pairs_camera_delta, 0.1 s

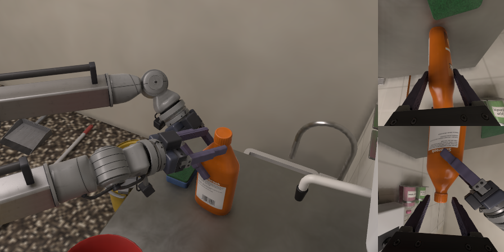R 49 32 803, 80 -17 58, -56 -57 60, 56. L 56 94 893, 58 80 13, 57 -52 64, 60. Camera 793, 5 -75 -66

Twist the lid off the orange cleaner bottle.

R: position x=+2 y=-3 z=+4 rotation rx=-0.3 ry=+3.5 rz=+3.1 | L: position x=+0 y=-1 z=+0 rotation rx=-0.1 ry=+2.3 rz=+2.0 grip=-10
